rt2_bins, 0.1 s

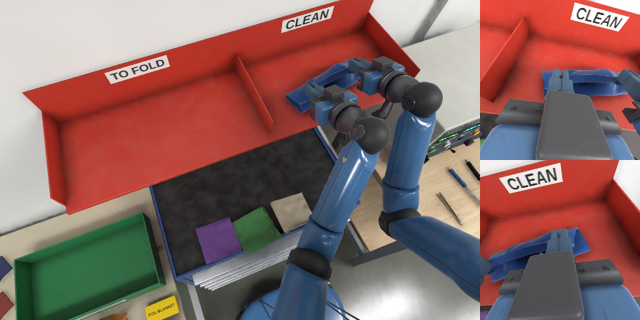R 666 -319 399, 92 0 -39, 0 -100 0, 5. L 633 -168 401, 92 0 -39, 0 -100 0, 5. Base. Camera 244 177 991, 42 -15 -90, -38 -93 -2

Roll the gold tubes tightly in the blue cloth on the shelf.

0 126 129 126 127 125 128 244 126 128 126 129 125 128 242 128 128 128
